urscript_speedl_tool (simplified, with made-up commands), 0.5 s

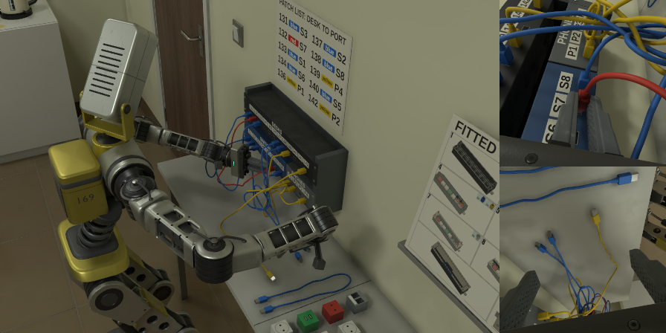R 125 1059 1130, -22 85 48, -90 0 -43, 100. L 48 1076 1529, 88 0 -47, -1 100 0, 12. Base. Camera 1245, 0 57 82, 100 0 0

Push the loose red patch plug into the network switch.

right: speedl(in_tool([0.000, 0.000, 0.000, 0.00, 0.00, 0.00]), a=5)
right: rq_move(24)
left: speedl(in_tool([-0.011, 0.000, 0.009, 0.00, 0.00, 0.00]), a=5)
left: rq_move(255)
set_base([0.000, 0.000, 0.000])
